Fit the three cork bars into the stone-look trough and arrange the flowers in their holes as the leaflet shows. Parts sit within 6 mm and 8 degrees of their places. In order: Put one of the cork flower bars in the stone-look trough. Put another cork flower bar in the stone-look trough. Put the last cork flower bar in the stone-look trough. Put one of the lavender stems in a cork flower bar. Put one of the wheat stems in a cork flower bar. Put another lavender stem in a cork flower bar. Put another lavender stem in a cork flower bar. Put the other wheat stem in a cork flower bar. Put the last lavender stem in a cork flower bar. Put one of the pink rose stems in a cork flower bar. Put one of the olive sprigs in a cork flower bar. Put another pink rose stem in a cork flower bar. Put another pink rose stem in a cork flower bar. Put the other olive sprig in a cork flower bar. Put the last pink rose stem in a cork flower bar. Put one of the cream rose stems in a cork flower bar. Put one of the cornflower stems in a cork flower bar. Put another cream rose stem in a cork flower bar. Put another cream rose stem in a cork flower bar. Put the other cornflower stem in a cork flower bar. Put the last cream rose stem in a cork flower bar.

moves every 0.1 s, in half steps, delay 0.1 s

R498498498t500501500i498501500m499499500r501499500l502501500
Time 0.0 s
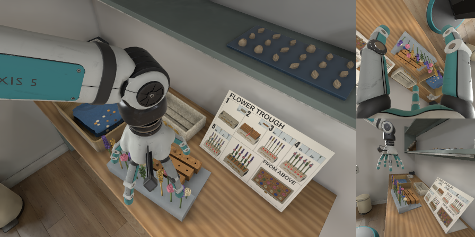C549 R489613310500600500430500571158t500410647i585472647m553573647r447573647l415472647e409510260

Rt500502500i496502501m497496501r503496501l504502501
Rt500522506i486504504m492488504r508488504l514504504
Rt500522506i486504504m492488504r508488504l514504504
Rt500522505i486504503m492488503r508488503l514504503
Rt500519502i486505502m491488502r509488502l514505502
Rt500515501i486505502m491488502r509488502l514505502
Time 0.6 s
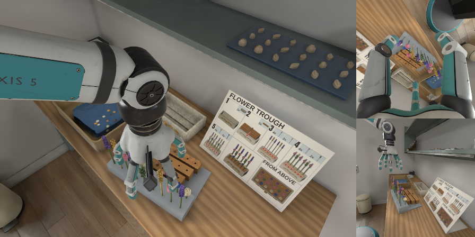C549 R489612310500600500430500571123t500436653i569477651m543558651r457558651l431477651e409510260

Rt500511500i486505501m491488501r509488501l514505501
Rt500508498i486504500m491488500r509488500l514504500
Rt500506499i486504500m491488500r509488500l514504500
Rt500508497i487504499m492489499r508489499l513504499
Rt500509497i490503499l510503499
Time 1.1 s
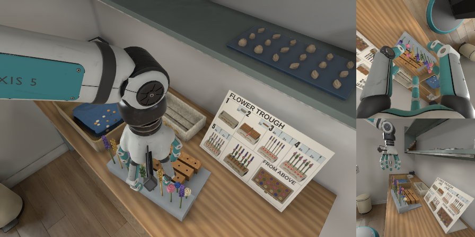C549 R489612310500600500430500571085t500452652i549484652m530542652r470542652l451484652e409510260

Rt500508496i494502498m496495498r504495498l506502498
Rt500507496i496502498m497496498r503496498l504502498
Ri496501498m497497498r503497498l504501498
Ri496501498m497497498r503497498l504501498
R499498494i496501498m498497498r502497498l504501498
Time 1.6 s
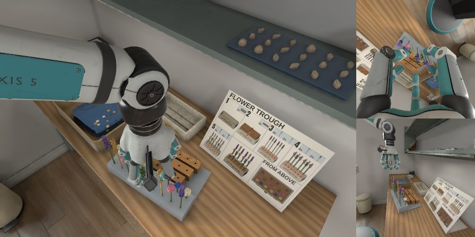C549 R489612310500600500430500571061t500464647i538488650m523532650r477532650l462488650e409510260

Ri496502498m498497498r502497498l504502498
hold
hold
B501501500
B507508500
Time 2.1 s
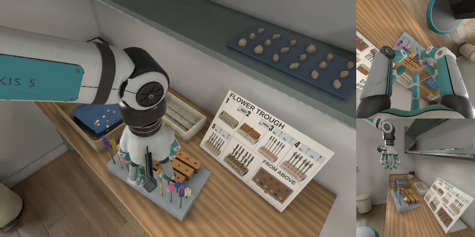C549 R489612310500600500430500571055t500465647i533490647m521529647r479529647l467490647e409510260

B517519500
B527529500
B533536500
B535538500
B532534500
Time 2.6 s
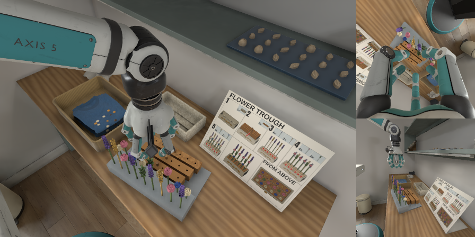C549 R488613332500600500430500571055t500465647i533490647m521529647r479529647l467490647e408510282

B524526500
B513514499
hold
hold
hold
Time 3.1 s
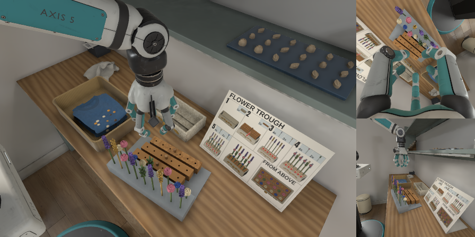C549 R488612340500600500430500571055t500465647i533490647m521529647r479529647l467490647e407510291

hold
hold
hold
hold
hold
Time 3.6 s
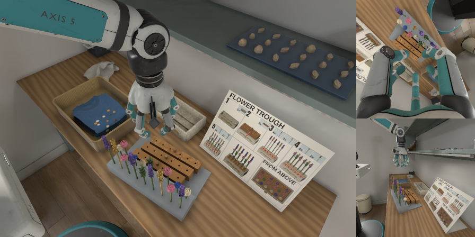C549 R488612341500600500430500571055t500465647i533490647m521529647r479529647l467490647e408510292

hold
R498506498e500508500
R498522498e500524500
R500538498e502538500
R500548498e502542502
R500550498e504542503
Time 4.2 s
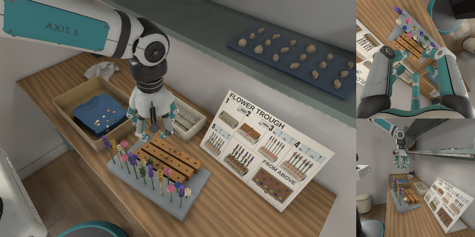C549 R488619341500600500430500571055t500465647i533490647m521529647r479529647l467490647e408517292

R499542496e500540500
R499538496e498540500
R498534498e498540500
R498522498e496538497
hold
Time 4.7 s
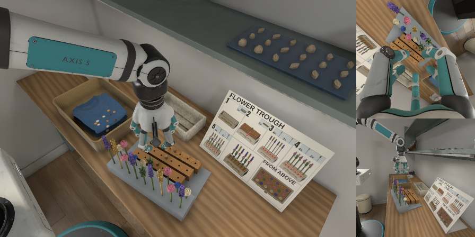C549 R488631341500600500430500571055t500465647i533490647m521529647r479529647l467490647e408528292

hold
hold
hold
hold
R500502502500508500500t500502500i497501499m498497499r502497499l503501499
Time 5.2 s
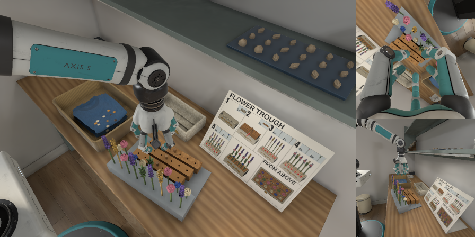C549 R488631341500600500430500571055t500465647i533490647m521529647r479529647l467490647e408529292

R501504504502518500500t500503499i495501498m497496498r503496498l505501498
R503506508502530500500t500506497i490503496m494491496r506491496l510503496
R504508513502538500500t500499500i500499500m501500500r499500500l500499500
R504510515504542501500t500502500i498501500m499498500r501498500l502501500
R504508515504544501500t500505499i494502498m496495498r504495498l506502498
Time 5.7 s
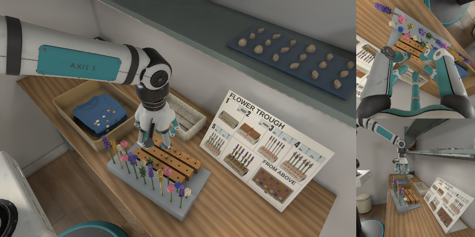C549 R488633344500600501450499587045t500468645i527491645m518524645r482524645l473491645e409529293

R506508515502544502500t500508497i490503496m494492496r506492496l510503496
R506510515504544503500t500497501i504499501m502503501r498503501l496499501
R506510515504546501500i509497503m505507503r495507503l491497503
R506508515504546501500t500495503
R506508515504544503500i504499502l496499502
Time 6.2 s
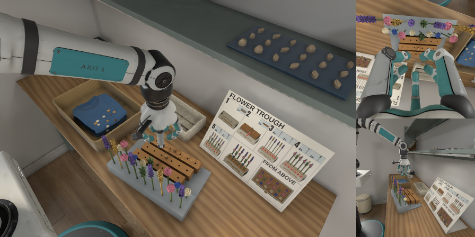C549 R490636350500600505496495600046t500468646i529490646m518525646r482525646l471490646e413531296

R506510513504544503500
R506510515502544500500
R504508515502544500500
R504510515504544503500
R506510515504544503500
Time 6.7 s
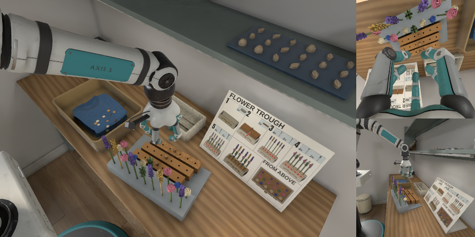C549 R492639354500600507534494594048t500468647i531490647m519526646r481526646l469490647e415532298

R506510513504544503500
R506512513504544503500
R506512513504544503500
R506510513504546501500
R506510513504546501500
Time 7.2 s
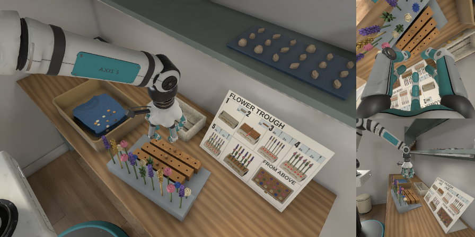C549 R494643359502600510574492567048t500468647i531490647m519526646r481526646l469490647e419534301

R506512513504544503500
R506514513504544503500
R506514513504544503500
R507512511504544503500
R507514511504544503500
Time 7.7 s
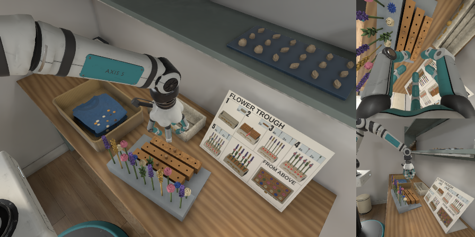C549 R496646363504599511594493534048t500468647i531490647m519526646r481526646l469490647e421535303

R505514511504544503500
R505516511503544505500
R507516509505544505500
R507518509506544503500
R505518509504544503500
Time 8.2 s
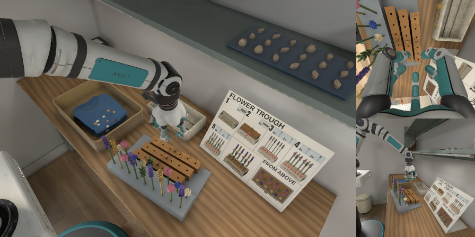C549 R498652367506599513599496487048t500468647i531490647m519526646r481526646l469490647e424537306

R505520509504544503500
R505520509504546503500
R505522509505546505500
R505524509505544505500
R505526507503544505500
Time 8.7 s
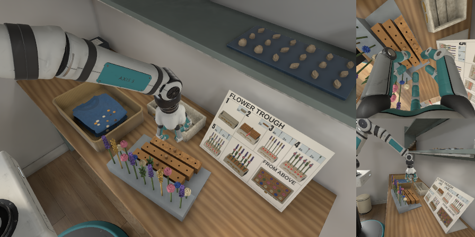C549 R500658370508599514584501446048t500468647i531490647m519526646r481526646l469490647e427540309

R503532507503544505500
R503536507506542503500
R503542505506538503500
R502546502503534505500
R502546500504522503500
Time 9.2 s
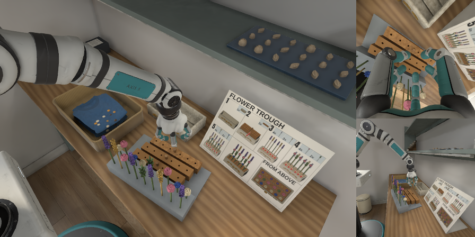C549 R501669372509599514558506419048t500468647i531490647m519526646r481526646l469490647e432545314

R500542500502512500500
R498538498
R500532498
R500518498
hold
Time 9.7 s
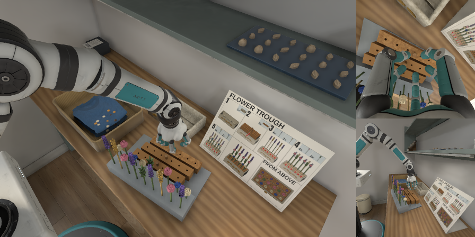C549 R501679372509599514553507416048t500468647i531490647m519526646r481526646l469490647e436549317

R498498498
hold
hold
R500510498t500503500i498501500m500500501r500500501l502501500
R500524500t500506500i495502500m498497501r502497501l505502500
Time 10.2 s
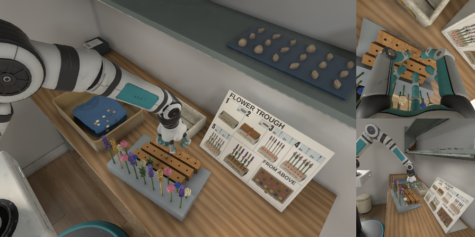C549 R501680372509599514553507416048t500469647i530490647m519526646r481526646l470490647e436549317

R500534502502498500500t500506500i495502500m495494501r505494501l505502500
R502536502t500506500i495501500m496495500r504495500l505501500
R502538500t500505500i494501500m496495500r504495500l506501500
R500538500t500502499i498500499m498497499r502497499l502500499
R498532500t500505498i493503497m495493497r505493497l507503497
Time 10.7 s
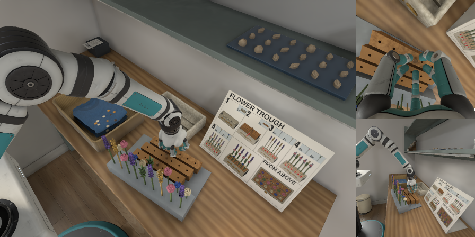C549 R502691373509598515554508416031t500477647i523492647m514520647r486520647l477492647e441555321

R498526498t500501500i498501500m499498500r501498500l502501500
R500518498t500501500i498501500m498498499r502498499l502501500
R501510496t500504498i494502497m496495497r504495497l506502497
R499504496t500499500i500500501m500501500r500501500l500500501
R498500498
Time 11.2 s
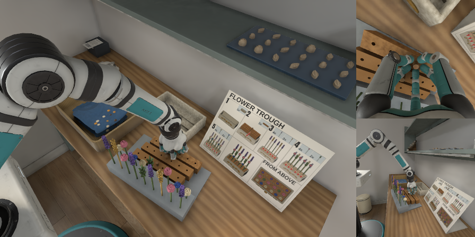C549 R502696373509598515554508416020t500481645i517494645m510514644r490514644l483494645e443557322

Ri503499502l497499502
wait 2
Rt500501501i498501500m500499501r500500501l501500501
Rt500504501i495501500m498497501r502497501l504501501
Rt500505500m498496500l504501500
Rt500506500i495502500m497495500r502496500l506502500
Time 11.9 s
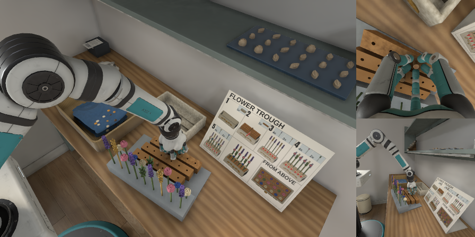C549 R501695373509598515554508416023t500481647i518494647m511516647r489516647l483494647e443557322

Rt500506500i495502500m497495500r503495500l506502500
Rt500505500i495502500m497496500l505502500
Rt500506499i499500499m496495499r503496500l506502499
Rt500501499m499499499r503495500l501500499
Rt500504498i493502497m497495497r503496498l505501497
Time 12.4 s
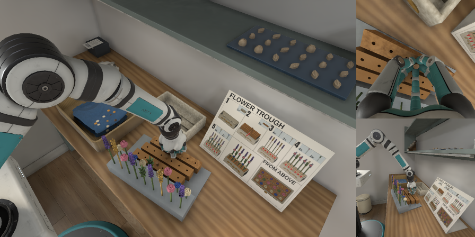C549 R501695373509598515554508416011t500487648i515496648m509512648r492511647l488496648e443557322

Rt500509495i485505493m492489493r506491493l512504493
Rt500514493i480507489m489486490r509488490l517506490
Rt500511494i485505491m492488492r507490492l514504492
hold
hold
R500480498
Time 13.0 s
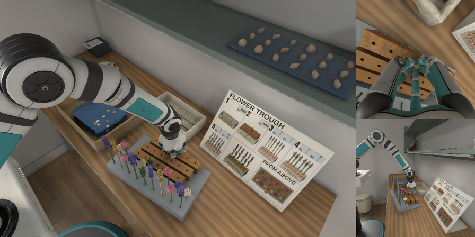C549 R501696373509598515554508416009t500488647i513496647m508511647r493510646l489497647e443557322

R500462498
R500452498i485505491m492487491r508489492l514503491
R500448498t500511493i484505490m491486490r509488491l515504490
R500450502t500512492i482505489m490485489r510487490l517504489
R499452508t500513492i480506488m489483488r511486489l519505488
